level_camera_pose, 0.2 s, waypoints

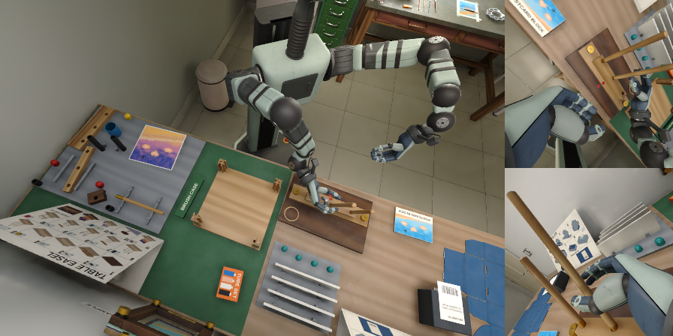R 324 815 242, 93 -1 -37, -36 20 -91, 28, tips 12 19 105, 20 60 105, 5 60 105, -9 35 54. L 448 718 391, -96 27 -1, -26 -91 32, 20, tips 12 -23 105, 18 -55 105, 4 -55 105, -10 -56 102. Base. Camera 962, 3 91 42, 100 -3 0
R581704311593499463464520409028t500500500i500500500m500500500r500500500 L612679348404527499474409532020t500500500i500500500m500500500r500500500 B500500500

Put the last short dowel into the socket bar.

R579704311t500499500m500501500r500499501 L612679348404527499474409532019m500501500
